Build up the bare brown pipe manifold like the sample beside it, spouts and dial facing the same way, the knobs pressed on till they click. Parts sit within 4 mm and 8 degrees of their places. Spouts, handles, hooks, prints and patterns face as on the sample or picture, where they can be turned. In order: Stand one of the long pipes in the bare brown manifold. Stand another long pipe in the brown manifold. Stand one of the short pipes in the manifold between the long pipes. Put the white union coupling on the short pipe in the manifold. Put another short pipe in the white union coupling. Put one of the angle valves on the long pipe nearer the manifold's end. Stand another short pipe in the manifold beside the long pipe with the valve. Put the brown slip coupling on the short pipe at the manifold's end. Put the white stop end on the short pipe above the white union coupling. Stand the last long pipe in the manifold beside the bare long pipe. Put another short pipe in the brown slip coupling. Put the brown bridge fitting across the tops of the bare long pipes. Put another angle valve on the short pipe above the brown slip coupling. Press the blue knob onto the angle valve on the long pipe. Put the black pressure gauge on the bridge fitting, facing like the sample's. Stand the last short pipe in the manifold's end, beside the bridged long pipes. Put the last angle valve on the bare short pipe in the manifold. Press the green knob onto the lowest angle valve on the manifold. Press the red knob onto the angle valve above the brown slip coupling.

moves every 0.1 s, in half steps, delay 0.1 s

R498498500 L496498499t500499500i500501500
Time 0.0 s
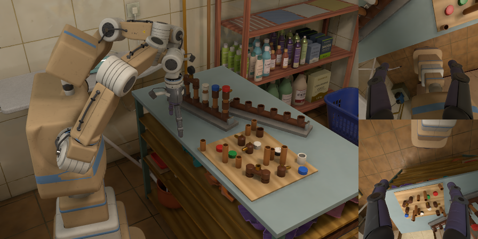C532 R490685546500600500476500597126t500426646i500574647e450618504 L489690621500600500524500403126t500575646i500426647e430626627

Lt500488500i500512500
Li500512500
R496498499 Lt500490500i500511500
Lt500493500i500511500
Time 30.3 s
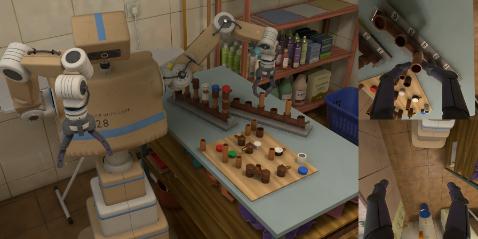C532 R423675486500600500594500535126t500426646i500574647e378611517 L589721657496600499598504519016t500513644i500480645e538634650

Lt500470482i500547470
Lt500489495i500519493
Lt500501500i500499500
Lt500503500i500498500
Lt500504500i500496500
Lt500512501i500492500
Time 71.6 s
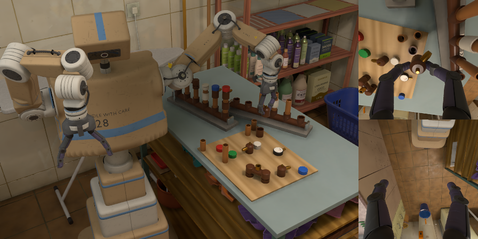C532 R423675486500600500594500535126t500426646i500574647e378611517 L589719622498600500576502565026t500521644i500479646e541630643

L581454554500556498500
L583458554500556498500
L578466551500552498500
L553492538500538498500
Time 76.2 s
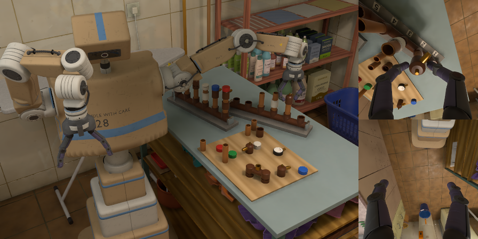C532 R424675486500600500594500535126t500426646i500574647e378611517 L616716639498600501600502509040t500528645i500471646e557640623

Lt500500501
L496494501
L496478501
L494456501
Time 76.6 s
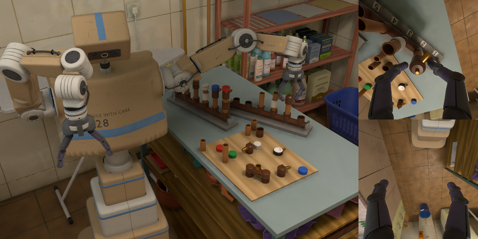C532 R423675486500600500594500535126t500426646i500574647e377611517 L616716639498600501600501509043t500530646i500470646e557640623

L478438497502502500500
L457432492504502501500
L433466487506504501500
L413510484510508499500
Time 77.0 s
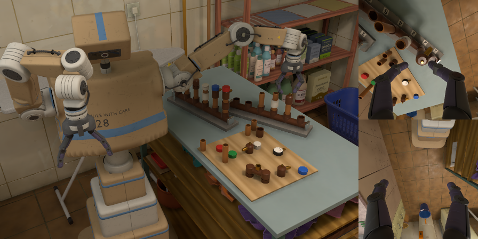C532 R424675486500600500594500535126t500426646i500574647e377611517 L611705638499600503600501508043t500530646i500470646e552631622

L407538483510508499500
L409548483510508499500
L412556482510508501500
L416560482510508501500
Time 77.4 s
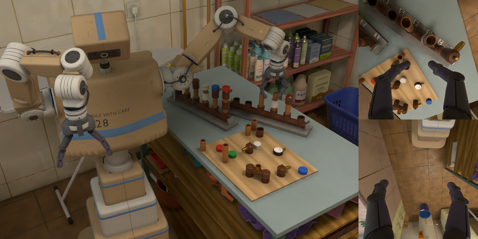C532 R423675486500600500594500535126t500426646i500574647e378611517 L593711634501599511600499503043t500530646i500470646e539622636

L427570486508506501500
L443576490506504503500
L467570493
L486550498
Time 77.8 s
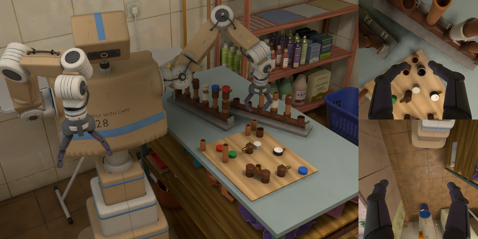C532 R423675486500600500594500535126t500426646i500574647e378611517 L578727631501599517600500498043t500530646i500470646e538626642

L494528501500500500500
hold
hold
hold
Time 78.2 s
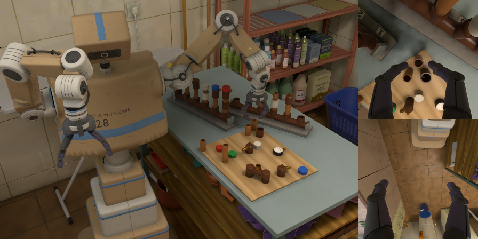C532 R423675486500600500594500535126t500426646i500574647e378611517 L576735631500599517600500498043t500530646i500470646e541629643

L500512500t500496500i500503500
L500526498t500495500i500505500
L500526500t500495500
L498520500500502498500t500495500i500504500
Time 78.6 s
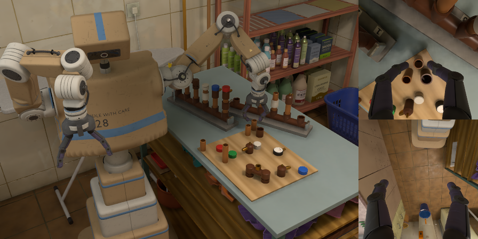C532 R423675486500600500594500535126t500426646i500574647e378611517 L576738631500599517600501498037t500527646i500473646e543631642

L496510501t500495500i500504500
Lt500495500i500504500
Lt500495500i500504500
Lt500495500i500504500
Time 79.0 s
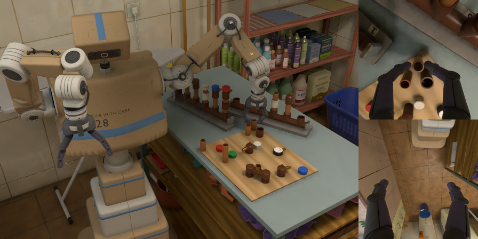C532 R423675486500600500594500535126t500426646i500574647e378611517 L576741631501598517600500497026t500520646i500477646e544633642

Lt500495500i500504500
Lt500496498i500506498
Lt500488495i500519493
Lt500481491i500530486
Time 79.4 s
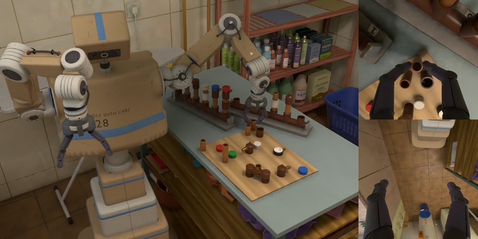C532 R423675486500600500594500535126t500426646i500574647e378611517 L576741631501598517600500497021t500517646i500479647e544633642

Lt500479490i500532484
Lt500478489i500532484
hold
hold
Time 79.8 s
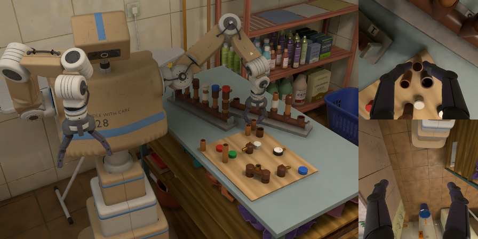C532 R423675486500600500594500535126t500426646i500574647e378611517 L576741631501598517600500497018t500516645i500481646e544633642

L498474500t500468481i500545471
L498448500t500460472i500554456
L498424502t500460471i500555454
L500406502
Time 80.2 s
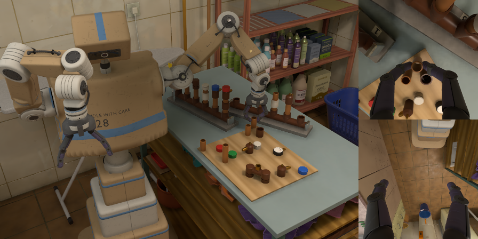C532 R424675486500600500594500535126t500426646i500574647e378611517 L576736630501598517600500497017t500515645i500481646e542630642

L512400502t500461472
L526406500e486474482
L551418499500500502500e510488469
L571432500500502502500
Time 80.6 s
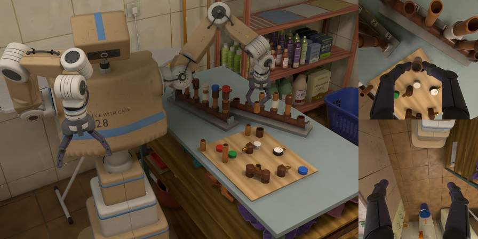C532 R423675486500600500594500535126t500426646i500574647e378611517 L580715630501598517600499497016t500514644i500481646e534621640

L585452500
L595466499500502502500
L597472499
L599476500500502500500
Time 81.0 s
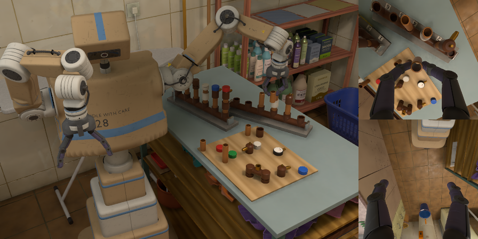C532 R423675486500600500594500535126t500426646i500574647e378611517 L598704630499599517600502496016t500514644i500481646e544621626

L599484500
L601494500500502498500
L583526501500504500500
L560558504
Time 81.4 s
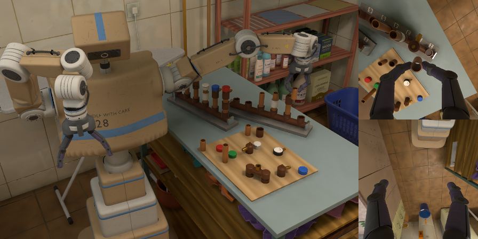C532 R424675486500600500594500535126t500426646i500574647e377611517 L621701629498599517600503495016t500514644i500481646e559641606

L533578509500500498500
L511584508
L500568500
L496550499
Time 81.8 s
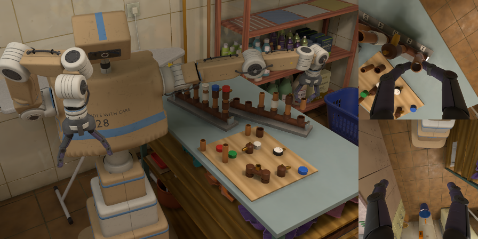C532 R423675486500600500594500535126t500426646i500574647e377611517 L630717630497598518600504493016t500514644i500481646e564659609

L496524501
hold
L496496501t500462474i500555453
hold
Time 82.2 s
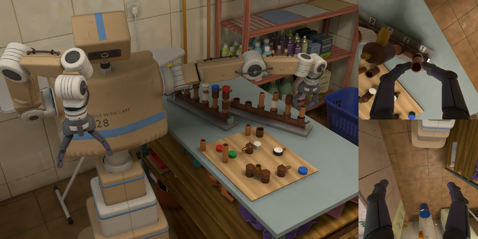C532 R423675486500600500594500535126t500426646i500574647e377611517 L630724629498598518600504494016t500514644i500481646e565660609

hold
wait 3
L492496501
hold
hold
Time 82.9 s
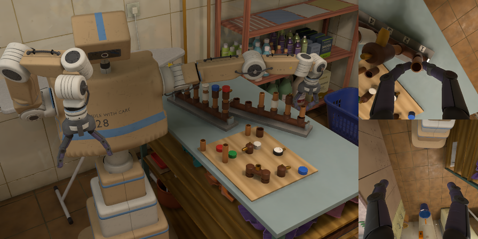C532 R423675486500600500594500535126t500426646i500574647e377611517 L630724629498598517600503493016t500514644i500481646e565660609

hold
L492500501t500461472i500555454
L492508503
L492516503500502500500
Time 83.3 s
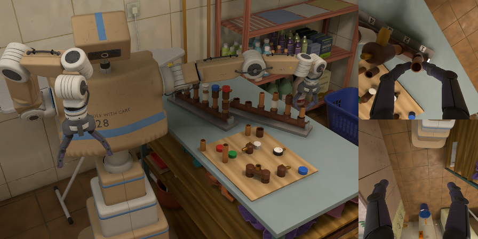C532 R423675486500600500594500535126t500426646i500574647e377611517 L629725629498598517600503494016t500514644i500481646e564659609

L494522503
L494526501
L496526501
L495524503
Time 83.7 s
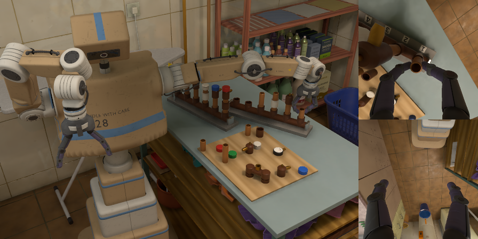C532 R423675486500600500594500535126t500426646i500574647e377611517 L629728629498598518600503493016t500513644i500480645e565660609

L495524505
L495522505
L495516505
hold
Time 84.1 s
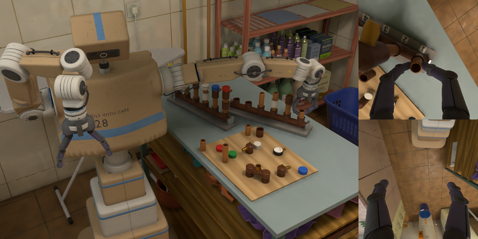C532 R423675486500600500594500535126t500426646i500574647e378611517 L629730629499598518600503492016t500513643i500480645e565662609

hold
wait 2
L500520500493498505500
L499518506491500507500
L494512511495500505500e498530528
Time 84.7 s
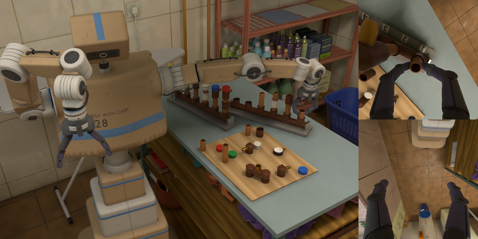C532 R423675486500600500594500535126t500426646i500574647e378611517 L630730629497599516600504493016t500513643i500480645e565666610

L495512509e498514518
hold
hold
L495502509
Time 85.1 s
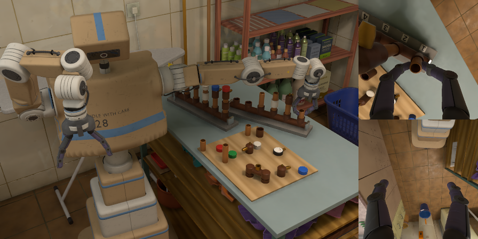C532 R423675486500600500594500535126t500426646i500574647e378611517 L630730629495599515600506493016t500513643i500480645e565669614

L495494509
L495492509e500494498
Le500492498
hold
